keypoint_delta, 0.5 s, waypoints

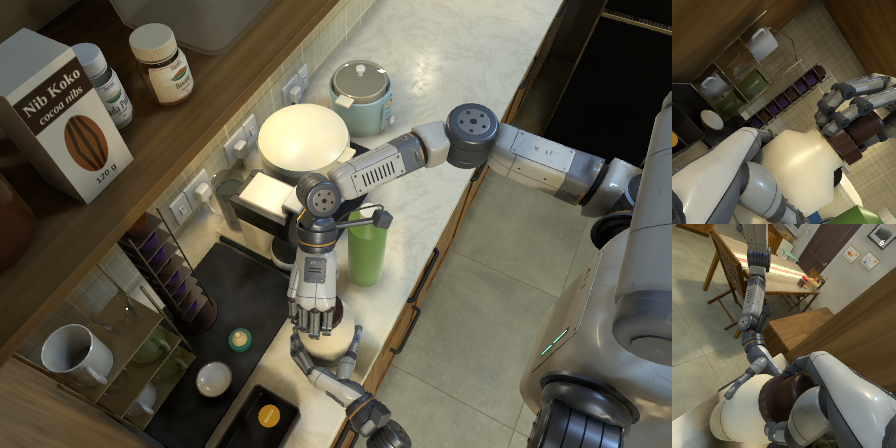R -35 806 343, 0 100 1, -10 1 -100, 59, tips 15 12 124, 21 85 126, 4 86 125, -13 79 122, -28 81 109. L -34 900 336, -1 -1 100, 100 1 1, 96, tips 15 10 124, 21 -107 123, 4 -105 126, -12 -105 121, -28 -104 103. Camera 1087, -2 84 54, 100 2 0

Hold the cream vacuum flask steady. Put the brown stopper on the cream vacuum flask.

R502504497500499486503499515t501538490i499477497m501484497r500497500l500500500 L499501500491499500511499500t497466503i500517504m501519500r501512502l500500501
